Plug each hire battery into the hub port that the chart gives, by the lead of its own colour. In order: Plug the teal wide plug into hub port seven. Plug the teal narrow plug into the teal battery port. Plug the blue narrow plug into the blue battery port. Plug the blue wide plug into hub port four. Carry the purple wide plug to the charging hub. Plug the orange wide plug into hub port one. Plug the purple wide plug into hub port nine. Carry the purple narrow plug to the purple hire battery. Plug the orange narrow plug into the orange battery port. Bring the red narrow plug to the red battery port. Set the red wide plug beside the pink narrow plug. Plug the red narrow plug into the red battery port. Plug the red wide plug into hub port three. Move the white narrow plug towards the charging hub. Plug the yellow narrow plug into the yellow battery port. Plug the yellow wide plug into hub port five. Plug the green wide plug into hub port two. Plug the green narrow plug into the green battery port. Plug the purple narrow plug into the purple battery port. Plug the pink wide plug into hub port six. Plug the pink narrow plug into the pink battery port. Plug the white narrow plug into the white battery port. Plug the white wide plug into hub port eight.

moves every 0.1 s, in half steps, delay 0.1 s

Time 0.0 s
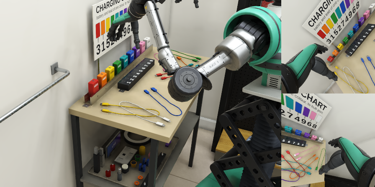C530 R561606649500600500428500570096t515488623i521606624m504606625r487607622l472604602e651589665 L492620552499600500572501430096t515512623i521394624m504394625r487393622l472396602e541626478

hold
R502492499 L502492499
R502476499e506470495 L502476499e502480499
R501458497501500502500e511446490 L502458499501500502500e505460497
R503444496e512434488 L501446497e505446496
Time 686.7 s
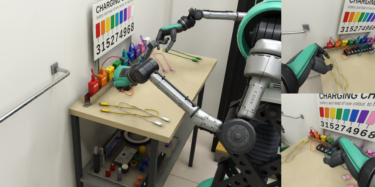C530 R533647604476579444403486522012t515527624i515566625m506544574r490541566l479539560e652615636 L496647520519576562593507463012t515473624i516434626m506456574r490460566l479461559e574641433

hold
R507500510502496504500t500499500i500502500 L504500500497504503500
R516502526503492507500 L506502499493510505500
R531504545506488513500 L513504501488516507500
R543504562507484516500 L518506501483522512500
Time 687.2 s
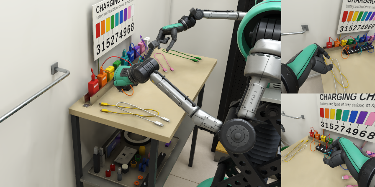C530 R534647606476579444403484519014t515527624i515567625m506544574r490541566l479539560e654614636 L497647519519578560591508460012t515473624i516434626m506456574r490460566l479461559e574641432

R553504575511478519500 L521506504480526515500
R555504581512476523500 L521506504479528516500
R554504577510478524500 L521508504479530516500
R548506569509480520500 L523508503479530516500
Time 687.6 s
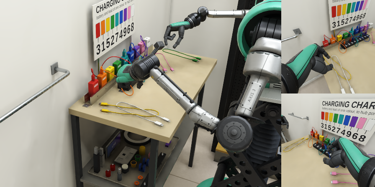C530 R544648621472579446405470504014t515527624i515567625m506544574r490541566l479539560e662611635 L501649519520587544582510443012t515473624i516434626m506456574r490460566l479461559e570637430

R536504552506484515500 L523508503479530516500
R523502533504488509500 L523508503479528516500
R511502515 L523508503479528518500
R503502503501496502500 L522508501482528519500
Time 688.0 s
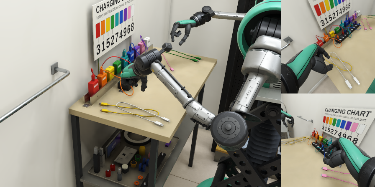C530 R552648633469579447409459492014t515526624i515567625m506544574r490541566l479539560e665616631 L506651520517595526567508426012t515473624i516434626m506456574r490460566l479461559e566634428

R500500500 L525508502485530520500
R500498500500500500500 L525510502487530521500
L525510502489528525500
L526510499491528524500
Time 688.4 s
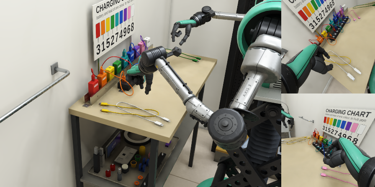C530 R552649633469579446410458490014t515526624i515567625m506544574r490541566l479539560e664617631 L510653520506599511548507413012t515473624i516434626m506456574r490460566l479461559e564631426

L528510499491528524500
L526510499492530526500
L526510499493530525500
L526510499493528525500
